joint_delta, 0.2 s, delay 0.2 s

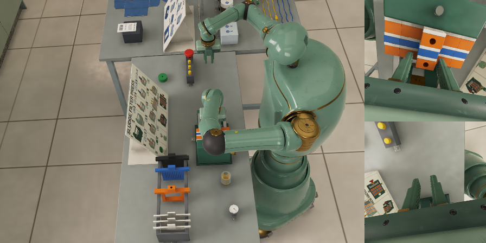R joints 50 72 -35 128 135 -134 9, 359 -345 239, -1 -1 -100, -100 0 1, 20. L joints 105 11 -110 111 114 -83 31, 365 3 168, 0 0 -100, 100 -2 0, 46. Torso joints 341. Base. Camera 423 969 1584, 5 -58 -81, -100 2 -7

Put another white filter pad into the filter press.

R500500500500500500500500 L528512513509537487493500 B500500500
